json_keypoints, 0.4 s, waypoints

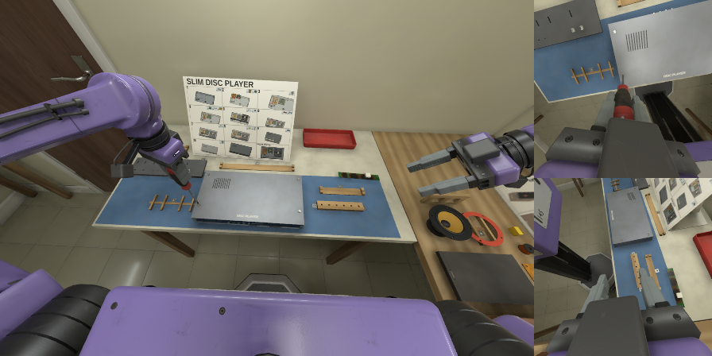R 362 -332 259, 2 70 -71, 100 -3 0, 55. L 382 241 212, 0 0 -100, -39 -92 0, 30. Base. Head 2 55. Camera 122 3 589, 57 2 -82, 4 -100 0
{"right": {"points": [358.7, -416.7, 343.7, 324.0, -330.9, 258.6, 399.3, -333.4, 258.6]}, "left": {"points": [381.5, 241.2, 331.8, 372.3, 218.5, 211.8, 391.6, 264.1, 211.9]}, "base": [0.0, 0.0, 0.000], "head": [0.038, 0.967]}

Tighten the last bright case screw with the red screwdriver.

{"right": {"points": [358.5, -417.1, 343.6, 323.8, -331.2, 258.5, 399.1, -333.7, 258.6]}, "left": {"points": [380.8, 244.4, 332.6, 395.2, 229.8, 212.6, 366.0, 258.3, 212.5]}, "base": [0.0, -0.1, 0.000]}
